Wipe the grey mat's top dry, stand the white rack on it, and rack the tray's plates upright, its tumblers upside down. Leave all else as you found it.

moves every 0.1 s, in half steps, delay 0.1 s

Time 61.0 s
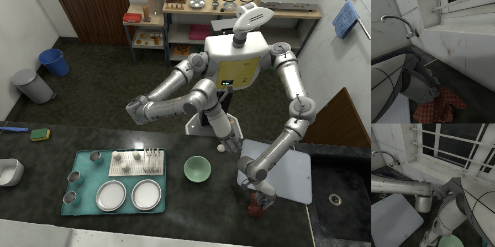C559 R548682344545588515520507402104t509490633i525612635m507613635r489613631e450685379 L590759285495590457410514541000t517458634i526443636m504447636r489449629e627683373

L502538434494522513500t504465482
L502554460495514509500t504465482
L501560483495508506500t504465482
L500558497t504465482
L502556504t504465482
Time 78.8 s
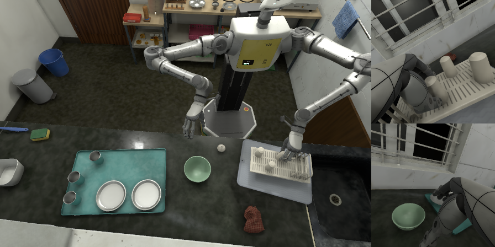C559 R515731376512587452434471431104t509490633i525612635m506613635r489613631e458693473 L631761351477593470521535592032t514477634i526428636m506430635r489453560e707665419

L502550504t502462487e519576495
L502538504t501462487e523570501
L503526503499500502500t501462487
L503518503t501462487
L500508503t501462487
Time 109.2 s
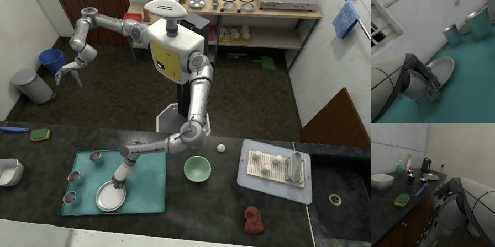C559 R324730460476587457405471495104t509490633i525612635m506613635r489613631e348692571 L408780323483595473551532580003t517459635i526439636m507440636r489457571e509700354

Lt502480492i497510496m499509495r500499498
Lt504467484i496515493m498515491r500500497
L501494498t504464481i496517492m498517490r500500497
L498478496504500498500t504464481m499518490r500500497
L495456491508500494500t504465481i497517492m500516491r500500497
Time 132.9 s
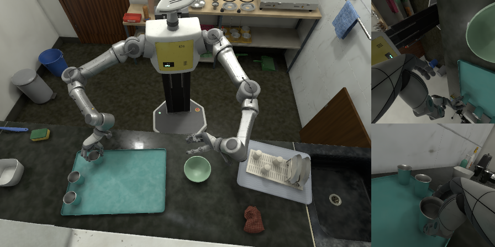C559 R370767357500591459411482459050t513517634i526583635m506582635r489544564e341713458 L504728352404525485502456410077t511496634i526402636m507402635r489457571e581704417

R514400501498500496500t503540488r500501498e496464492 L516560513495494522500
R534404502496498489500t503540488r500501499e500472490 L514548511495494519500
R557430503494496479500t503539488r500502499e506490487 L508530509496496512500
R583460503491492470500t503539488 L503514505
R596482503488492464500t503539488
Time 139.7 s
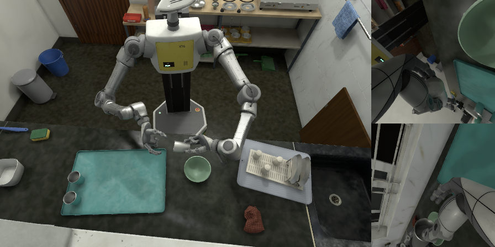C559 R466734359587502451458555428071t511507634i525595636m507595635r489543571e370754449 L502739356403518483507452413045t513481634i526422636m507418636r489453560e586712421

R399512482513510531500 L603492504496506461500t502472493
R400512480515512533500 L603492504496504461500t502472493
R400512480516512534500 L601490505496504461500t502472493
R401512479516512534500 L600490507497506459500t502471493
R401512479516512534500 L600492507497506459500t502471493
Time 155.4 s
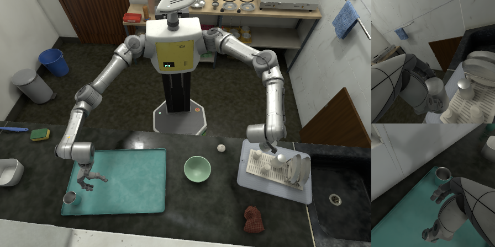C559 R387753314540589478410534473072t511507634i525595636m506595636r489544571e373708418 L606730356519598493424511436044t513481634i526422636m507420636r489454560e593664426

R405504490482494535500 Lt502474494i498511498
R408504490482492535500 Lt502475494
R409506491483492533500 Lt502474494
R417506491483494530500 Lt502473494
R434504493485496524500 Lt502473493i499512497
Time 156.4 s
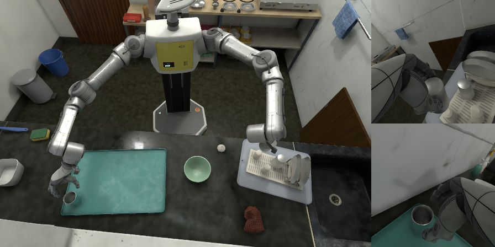C559 R353755308506592461408490462072t511507634i525595636m506595636r489544571e363708426 L606730356519598494424511436044t513481634i526422635m507420636r489454560e593664425

Lt503471492
Lt502471493
R503498503 L503498503t502471493
L505500504t502472493
Lt502472493i499512497m499515495
L502498504t502473494m499514496
R502496504 Lt502473494i499511498
L500498503t502473494
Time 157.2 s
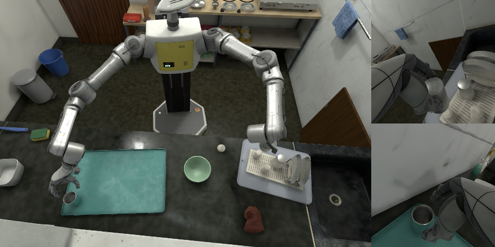C559 R353755308506592461408490463072t511507634i525595636m506595636r489544571e363708426 L606730356519598494424511436044t513481634i526422635m507420636r489454560e593664426

R499502494499500504500 L503506493496502499500t502473494
R498510483495500509500 L508516478493504497500t502473494
R499522476494500511500 L513528459487508494500t502473494m500514496
R497536475494500511500e538502466 L517538444482512493500t502473494
R500542482495500509500e534498474 L518546440479512491500t502473494
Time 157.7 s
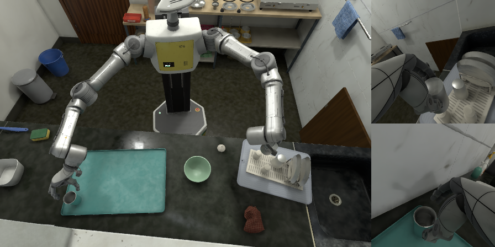C559 R352758305502591459408485463072t511507634i525595636m506595636r489544571e366709423 L608733351521597488422509438044t513481634i526422636m507420636r489454560e591666424

R499540494e527498476 L517554441479512491500t502473494
R500538503e524504481 L513562459484510492500t502473494
R500532503 L506566479t502474494
R502522501 L504568495494502498500t502474494
L502570501t502473494
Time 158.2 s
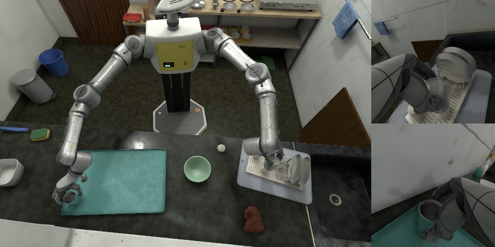C559 R352769302498590457409481463072t511507634i525595636m506595636r489544571e371709420 L611748338526593474418507444044t513481634i526422636m507420636r489454560e586677419

R502498504 L502562504t502473494
L500552503t502472493
L500542503t502473494
L500534503t502473493i498512497
L499522504t502472493
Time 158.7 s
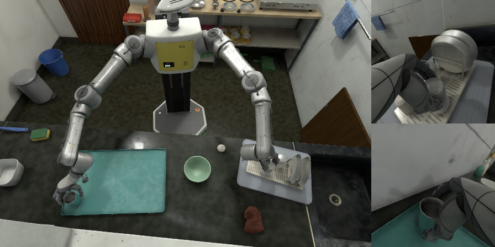C559 R352770302498590457409481463072t511507634i525595636m506595636r489544571e371710419 L612763337526592472418506444044t513481634i526422636m507420636r489454560e584687417

Lt502472493m500515495
Lt503470492i498513497m500516495
Lt503469492i498514497
Lt503469492
Rt500501501 Lt502471493i498513497
Rt501505501i500497500m500496500 L502500504t501486498i499506499m500508498
Rt501508500i500493500m500493500 Lt500500499i500499500m500500501
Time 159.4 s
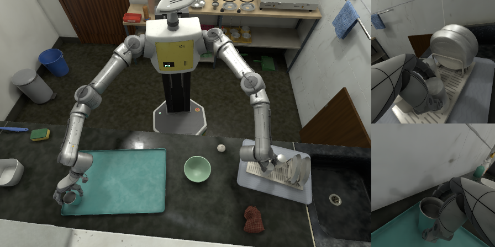C559 R352770302498590457409481463072t511507634i525595636m506595636r489544571e371710419 L611766337526592472417506444044t513480634i526422635m507420636r489454560e584689417

Rt502510500i500490500m500490500 Lt500501500m500499500
Rt502509500i500490500m500489500 Li500499500
Rt502510500i500490500m500489500 Lt500500501i500499500m500499499
Rt500507499i500497500m500498499 Lt500501500i500499500m500499500
Rt501523496i499491499m500493497r500500497 Lt499504500i500494500m500495500r500500501
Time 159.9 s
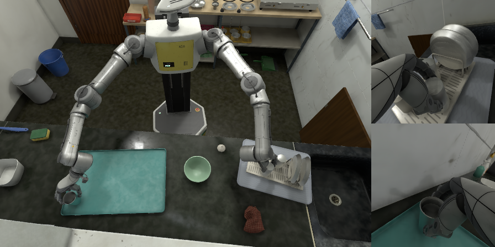C559 R351770302498590457409481463053t513515634i526585636m506584636r489544571e371710419 L611766337526592472417506444049t513483634i526420635m507418636r489454560e584689417

Rt503537490i498485497m500486495 Lt499507499i500491500m500492500r500502505
Rt503537490i498482497m500484495r500500497 Lt499508500i500489500m499491500r500503507
Rt504540488i498479495m500480494r500500497 Lt499506500i500491500m499492500r500503507
Rt504539489i498479496r500500497 Lr500501506
Rt504539488r500500497
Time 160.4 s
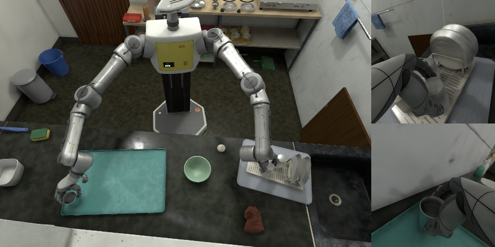C559 R352771302498590457409481463050t513518634i526584635m507584635r489544567e371710419 L612766337526592472417506444068t512492634i526408636m507407636r489457567e584689417

Rt504540488m499481495r500501497
Rt504540488r500501497 Lr500499501
R502484504t504540488r500501497 L500486503
R502462504t504540488 L499464504r500500501
R509438505501502496500t504540488r500501498 L489440507498500506500
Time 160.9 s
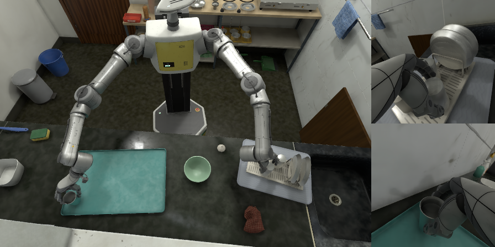C559 R352770302498590457409481463050t513517634i526584635m507583635r489545562e371710419 L611766337526592472417506444072t511493634i526405636m507405636r489456571e584688417

R522420508503502493500t504540488 L474426510497498513500
R548426511505502484500t504540488r500502499 L457432509495496522500
R575450515510504475500t504540488 L442452505495496532500
R594472517514504467500t504540488 L433470503494496536500
R601484518515504466500t504540488 L431476503493496538500
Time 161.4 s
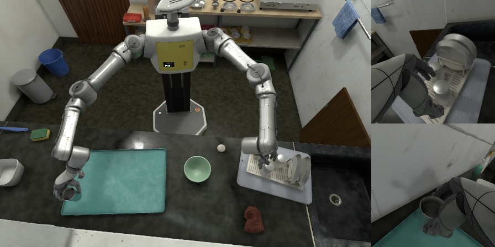C559 R361755304507592461407492465050t513517634i526584635m507583635r489547560e368702420 L602751338513594469419493442072t511493634i526405636m507405636r489457571e589677420

R601486518516504464500t504540488 L431476503493496538500
R601486518516504464500t504540488 L431474506491496539500
R600486520516504464500t504540488 L431474506491496539500
R602488521515504463500t504540488 L431476506493494538500e507502503
R602488521515504463500t504540488 L429478504493494538500e507506503
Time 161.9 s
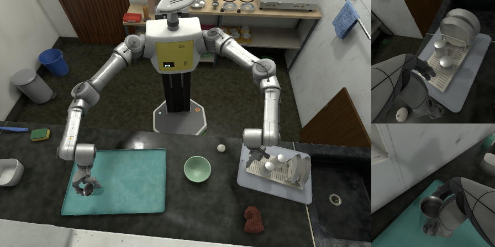C559 R387751309534590473408525470050t513517634i526584635m507583635r489547560e373701416 L583744338484591462428463441072t511493634i526405636m507405636r489457571e594675424

R600490520515504466500t504540488 L428476503493496538500e511512506
R601490518515504466500t504540488 L429476504491496539500e513514506
R601488518515504463500t504540488 L429478504491496539500
R600488520515504463500t504540488 L429478504491496539500
R600490520516504464500t504540488 L429478504491496539500
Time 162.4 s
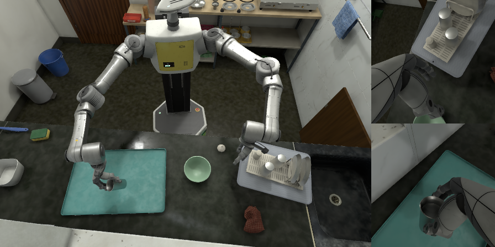C559 R414748314559578482420556479050t513517634i526584635m507583635r489547560e380704412 L563738338458578454448438442072t511493634i526405636m507405636r489457571e599675427

R600492520515506466500t504540488e546526481 L428478503493496538500
R602490521515506466500t504540488e547530484 L428480503493496538500
R599492521513504465500t504540488 L428480503493496538500
R599492521515504463500t504540488 L431480506491496536500
R599492521515504463500t504540488 L439482505492496532500
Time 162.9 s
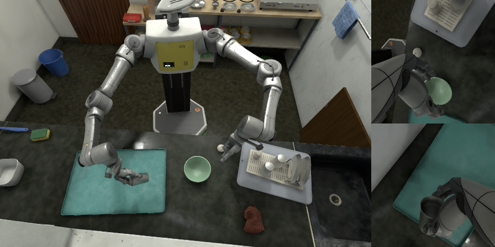C559 R441745319580559488440580491050t513517634i526584635m507583635r489547560e389710409 L544731337438558447473421445072t511493634i526405636m507405636r489457571e602681428

R600490520513504465500t504540488 L452488505494496526500
R599492521515504466500t504540488 L470492502496498517500
R600492522515504466500t504540488 L487496503
R600492522513506465500t504540488
R600492522513506465500t504540488
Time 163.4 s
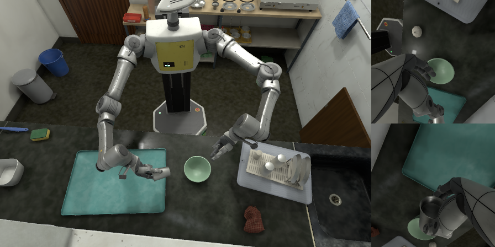C559 R467743324594533491468594506050t513517634i526584635m507583635r489547560e399719408 L533728337430543443490415448072t511493634i526405636m507405636r489457571e604685429

R599492521513504465500t504540488
R600492522513504465500t504540488e564544501
R599492521515504466500t504540488e567544506
R596494521514504467500t504540488
R581492517510504472500t504540488
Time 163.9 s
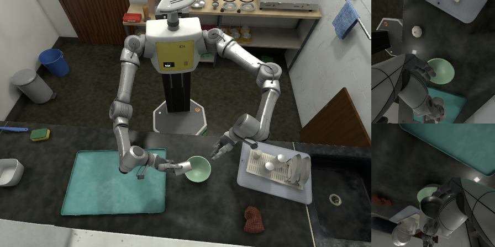C559 R494740329599504489498598520050t513517634i526584635m507583635r489547560e412730409 L533728337430543443490415449072t511493634i526405636m507405636r489457571e604686429

R561494516508504478500t504540488
R534496512506502487500t504540488
R513498506t504540488
R500496503500500497500t504540488
Rt504540488
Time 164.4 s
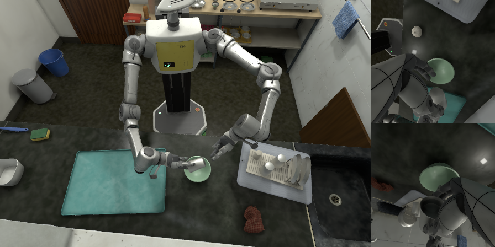C559 R508739332598489487514595526050t513517634i526584635m507583635r489547560e421736410 L534728338430543443490415449072t511493634i526405636m507405636r489457571e604686429

R497498503t504540487
Rt504540487
Rt504540488
Rt504540488 L496496502
Rt504540488
Rt504539488m499482495 L496498502
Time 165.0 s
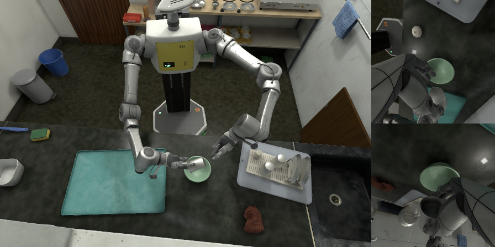C559 R508739332598488487515595526050t513518634i526584635m507583635r489547560e421736410 L533728337430543443490415449072t511493634i526405636m507405636r489457571e604686429

Rt504539488
Rt504538488
Rt504538488i498481496 L495500503t500498500i500502500m500502500
Rt504538488 L479508501500500503500t501495500i500505500m500506500
Rt504539488i498480496 L461518497499500504500t501492500i500508500m500509500
Rt504539488 L447526493t502490500i500510500m500510500
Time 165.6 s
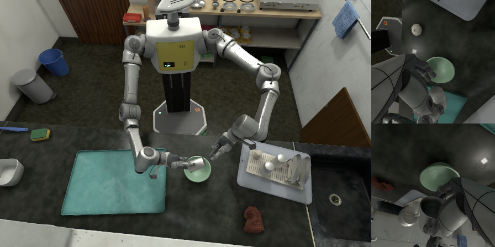C559 R508738332598488487515595526050t513518634i526584635m507583635r489547560e421736410 L531729337429542443491415448065t512490634i526409636m506409636r489457571e603686429

Rt504539488 L439528492499500502500t502489500i500511500m500510499
Rt504539488 L443522495t502490500i500505500m500506499
Rt504539488 L455514495t500498500i500505500m500505500
Rt504539488 L476506498t500494499i499504499m500504499r500500499
Rt504539488 Lt501479496i499511498m500511497r500500497
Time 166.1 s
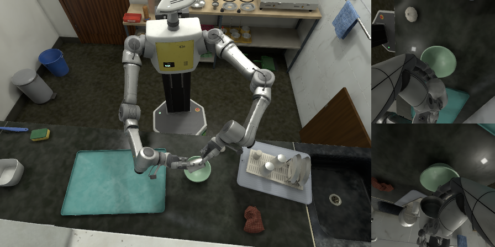C559 R508739332598488486515595526050t513518634i526584635m507583635r489547560e420736410 L518735334429541443492414449046t513482634i526420636m507418636r489457571e596690424

Rt504539489m500482496 Lt503464489i498516496m500517494
Rt504538489 Lt504461488i498517496m500518494r500500497
Rt504539488 Lt504461488i498519496m499520494r500500497
Rt504538488 Lt504462488i498519495r500500497
Rt504538489i497481496 Lt504463488m499520494r500500497
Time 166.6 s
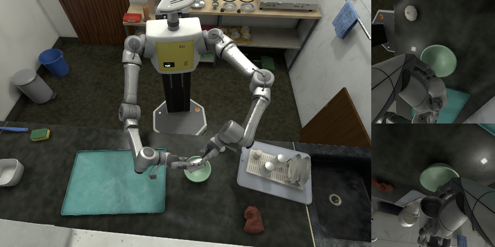C559 R508739332598488486515595526050t513518634i526584635m507583635r489547560e420736410 L518735334429541443492414449043t514480634i526421635m507419635r489457567e595691423

Rt504537489 Lt503466490i497517496m499518495r500499497
Rt502527494i498486498m499488497 Lt503470492i498514497m500516496r500499497
Rt501508499i500496500m500496500 Lt503472493m500515496r500499497
Rt500499500i501500500m501500500 Lt502474493i498513497m500514496
Ri500501500m500501500 Lt502475494i498512497m499513496r500499498
Lt502476495i498511498
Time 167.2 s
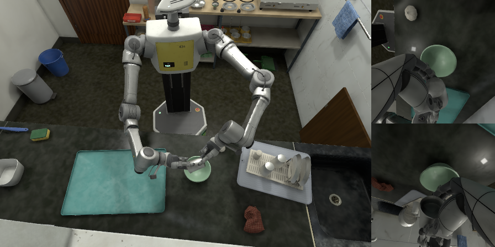C559 R508739332598488487515595526053t513516634i527585635m508585636r489547560e420736410 L518735334429541443492414449044t514480634i526421635m507419635r489455562e595691423

Rt500500499i500501500m500501500 Lt502474494i499513497r500498499
Rt500497500i500503500m500503500 Lt503472493i499514497m500515496
Rt499493500i500507500m500507500r500498504 Lt503470493
Rt499492500i499509500m500509500r500499505 Lt503469492i498515497m500516495
Rt499494500i499508500m500508500r500499506 Lt503468492
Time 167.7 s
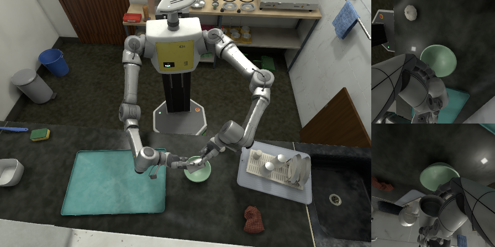C559 R508738332598488487515595526063t512511634i527591635m507590636r489546562e421736410 L518735334429541443492414449044t514480634i526421635m507419635r489453560e595691423

Ri499504500m499503500r500499506 Lt503469492
Rt500499500i499500500 Lt503470492
R493500502i500498500r500498504 L502496504t503471492
R477506499 L519490508t502472493i498515497m500515495
R455514495499500502500 L540486512501500496500t502472493i498514497
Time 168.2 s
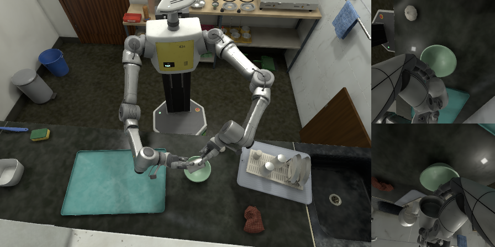C559 R507739332598488487515595526072t511507634i525595635m506595636r489544570e420736411 L518735335429541443492414449044t514480634i526421636m507419635r489453560e595691423

R430518497495500506500 L562488522506498487500t502472493
R416516501490496512500 L573492531509496476500t502473494
R417504513485494521500 L579496536511494470500t502473494
R430492520481492526500 L582498536512494466500t502473494m499514496
R436488525479490529500 L583502537513494465500t502473493e510456513
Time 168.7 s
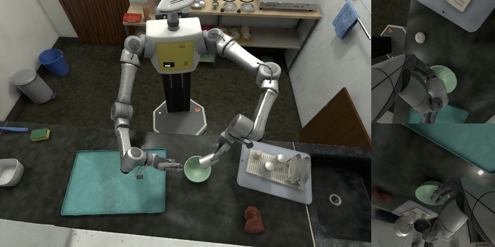C559 R489742332599498490504598518072t511507634i526594635m506595636r489543571e409736412 L536734341439556444480420443044t514480634i526421636m507420635r489453560e602684428

R440486526478490531500 L583502537513494465500t502473493e505458509
R443486526478490531500 L582502536513494465500t502472493
R443486526479490529500e455480507 L582502536513494465500t503471492m500515495
R442486527479490529500 L582504536513494465500t503470492i499515496m500516495
R442486527479490529500 L582504536513494465500t503470492
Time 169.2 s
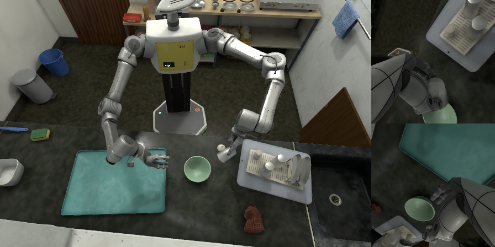C559 R474741338597523496477597497072t511507634i526594635m506595636r489543571e394730414 L559736350462577449461436433044t514480634i526421636m506419635r489453560e606674433

R444484527477490528500 L582504536515494463500t503470492
R444484527478490531500 L582502536515494463500t503470492
R444486527478490531500 L580504534513494465500t503471492i498514497
R444486527479490529500 L580504534513492465500t502471492m500515495
R443486529479490529500 L579506533513492465500t502471492
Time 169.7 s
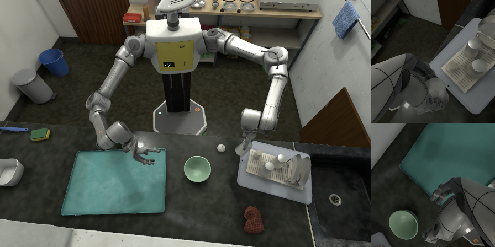C559 R459739344588547496453585475072t511507634i526594635m506595636r489543571e379724418 L581738360490590458448459425044t514480634i526421635m507419635r489453560e608668436

R443486529479490529500 L573504531511494468500t503471492
R444488527479490529500 L558504527509496474500t503471493
R444488527479490529500 L540502520508496481500t503471493
R446486528479492529500 L521500512t503471493
R445488530479492529500e462478528 Lt503472493e492494494
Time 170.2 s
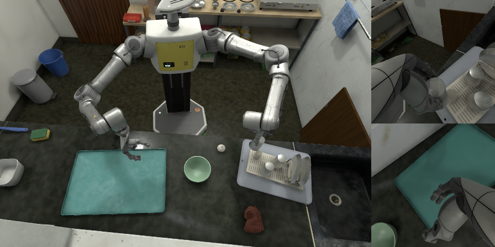C559 R443736351574567491437563455072t511507634i526594635m506595636r489543571e366716425 L597740366512593466445478420044t514480634i526421635m507419635r489453560e608666437

R445488530478490531500 Lt503472493
R445488530478490531500 L499498502t503472493i498513497
R445488530479490529500 Lt503472493
R446490528479492529500 Lt503472493
R446488528479492529500 Lt503472493
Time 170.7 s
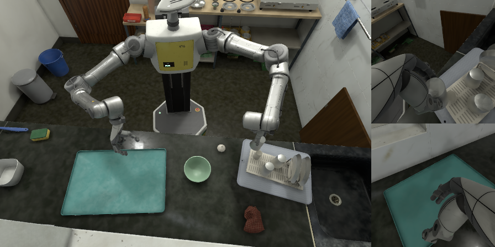C559 R428734357555582481428534440072t511507634i526594635m506595636r489543571e355708434 L597740366513593467445479419044t514480634i526421635m507419635r489453560e608665437

R448488530479490529500 Lt503472493
R446490531479490529500 Lt503472493
R446490531479492529500 Lt503472493
R445490530479492529500 Lt503472493
R448490530478492531500 Lt503472493
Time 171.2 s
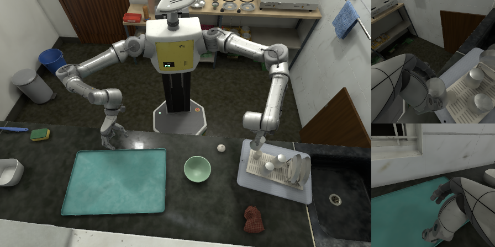C559 R413732364534588467428502430072t511507634i526594635m506595636r489543571e344699447 L597740366513593466445478419044t514480634i526421635m507419635r489453560e608665437

R448492530479492529500 Lt503472493
R450492529480492528500 Lt503472493
R458494523484492523500 Lt503472493
R470494517487494516500 Lt503472493
R485496509494498508500 Lt503472493
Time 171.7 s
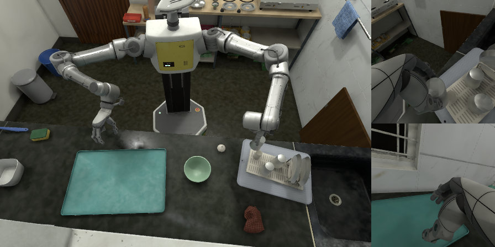C559 R400731369516587454437473427072t511507634i526594635m506595636r489543571e337689461 L597740366513593466445478419044t514480634i526421635m507419635r489453560e608665437

R496498505 Lt503472493
Lt503472493
Lt503472493
Lt503472493
Lt503472493
R499498502 Lt503472493
L503498503t503472493
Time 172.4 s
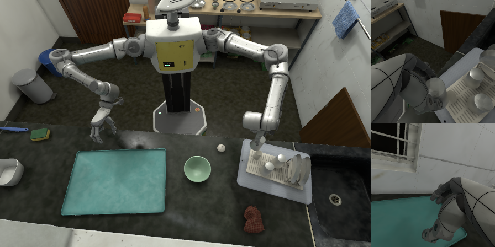C559 R398730370515587452437471428072t511507634i526594635m506595636r489543571e336688464 L597740366513593466445478419044t514480634i526421635m507419635r489453560e608665437

Lt503472493
Lt503472493
Lt503472493
Lt503472493
L508500494499500494500t503472493
R500498503 L522504476502496488500t503472493
L528522466504494485500t503472493
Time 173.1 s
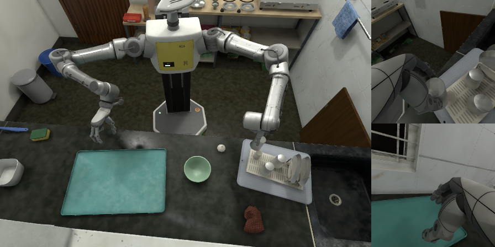C559 R398730370515587452437471428072t511507634i526594635m506595636r489543571e336687464 L598740366514593466445479419044t514480634i526421635m507419635r489453560e607665436

L527548467504496485500t503472493
L519568480502498488500t503472493
L511576493t503472493
L503572503t503472493
L502564504t504472493
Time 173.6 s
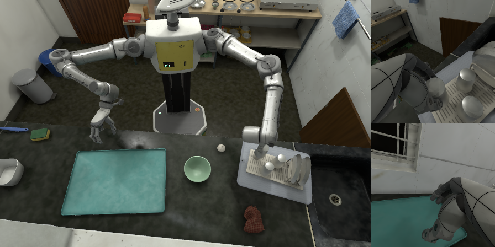C559 R398731369515587452437471428072t511507634i526594635m506595636r489543571e336687464 L604753359524592470446487417044t514480634i526421635m507419635r489453560e601674428

L500554503t504472493
L500544503t504472493
L500526503t504472493
Lt504472493
Lt504471493
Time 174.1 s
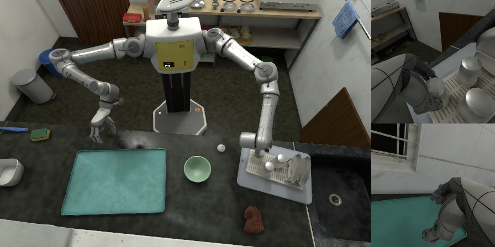C559 R398731370515587452437471428072t511507634i526594635m506595636r489543571e336687464 L604766359524592469446487417044t513480634i526422635m507420635r489453560e599682426

L500504503500500500500t504470492i498513497m499515495
Lt504470492
Lt504470492
Lt504469492
Lt503475494i499511498m499512496
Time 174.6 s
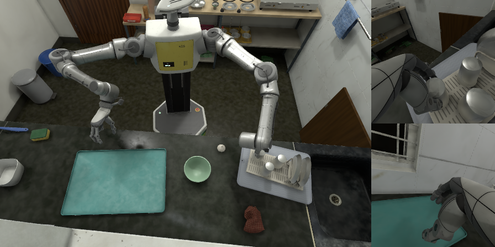C559 R398731370515587452437471428072t511507634i526594635m506595636r489543571e336687464 L604766359525592469446487417044t513480634i526422635m507420635r489453560e599682426

Lt501490499i499504500m500505499
Lt500501500i500499500m500499500
hold
L500502503i500499500m500499500
Lt500499500i500499500m500499500
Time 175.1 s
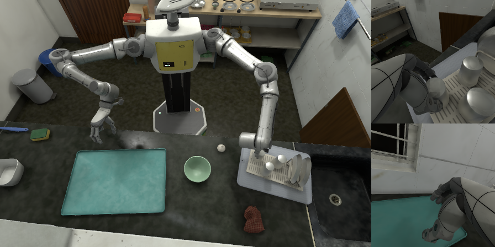C559 R398731370515587452437471428072t511507634i526594635m506595636r489543571e336688464 L604766359525592470446487417048t513483634i526420635m507419635r489453560e599682426

Lt500501500i500497500m500497500
Lt499505500i500493500m500493500r500501503
Lt499508500i499491500m500491500r500502506
Lt499508500i499490500m500491500r500503507
Lr500502507
R500498503 Lt500502500
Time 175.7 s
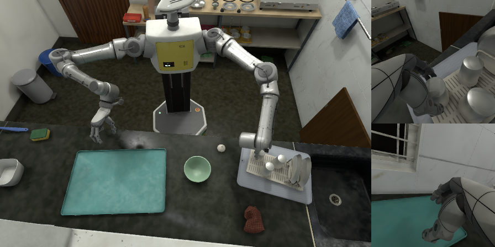C559 R398730370515587452437471428072t511507634i526594635m506595636r489543571e336687464 L604766359525592469446487417065t512490634i526410635m507409635r489456566e599682426

L500496503r500500503
L500482503
L499464504r500500501
L497440507
L493426515
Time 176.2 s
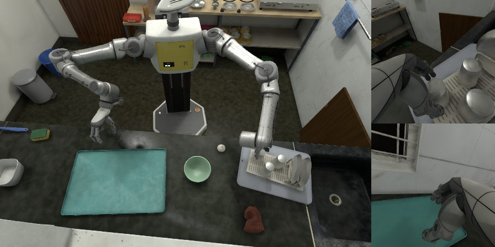C559 R398731370515587452437471428072t511507634i526594635m506595636r489543571e336687464 L604763359524592469446487417070t512492634i525407635m507406635r489456571e600680427

L483418525
L477418535
L472420541
L470422543
L469426542
